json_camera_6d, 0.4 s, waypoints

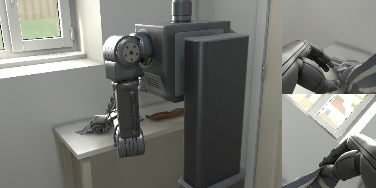R -123 -23 1488, -47 55 69, -51 -81 29, 0, tips 13 34 105, 20 41 105, 4 41 106, -11 39 102, -23 40 92. L -194 145 1456, -9 42 90, 99 17 2, 24, tips 13 -21 105, 18 -58 105, 4 -58 105, -11 -58 102, -24 -59 92. Base. Camera 1420, -3 -96 -29
{"right": {"position": [-0.123, -0.023, 1.488], "rotation": [-0.720, 0.216, -0.659, -0.510, -0.810, 0.291], "gripper": 0.000, "thumb": [0.013, 0.034, 0.105], "index": [0.020, 0.041, 0.105], "middle": [0.004, 0.041, 0.106], "ring": [-0.011, 0.039, 0.102], "little": [-0.023, 0.040, 0.092]}, "left": {"position": [-0.194, 0.145, 1.456], "rotation": [0.147, -0.893, 0.426, 0.985, 0.170, 0.017], "gripper": 0.024, "thumb": [0.013, -0.021, 0.105], "index": [0.018, -0.058, 0.105], "middle": [0.004, -0.058, 0.105], "ring": [-0.011, -0.058, 0.102], "little": [-0.024, -0.059, 0.092]}, "base": [0.000, 0.000, 0.000]}

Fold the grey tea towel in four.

{"right": {"position": [-0.123, -0.023, 1.488], "rotation": [-0.720, 0.216, -0.659, -0.510, -0.809, 0.291], "gripper": 0.000, "thumb": [0.015, 0.058, 0.094], "index": [0.016, 0.028, 0.099], "middle": [0.004, 0.033, 0.102], "ring": [-0.011, 0.038, 0.102], "little": [-0.023, 0.040, 0.092]}, "left": {"position": [-0.181, 0.149, 1.463], "rotation": [0.057, -0.930, 0.362, 0.995, 0.084, 0.058], "gripper": 0.024, "thumb": [0.013, -0.021, 0.105], "index": [0.018, -0.057, 0.105], "middle": [0.004, -0.058, 0.105], "ring": [-0.011, -0.058, 0.102], "little": [-0.023, -0.059, 0.092]}, "base": [0.001, 0.000, 0.000]}
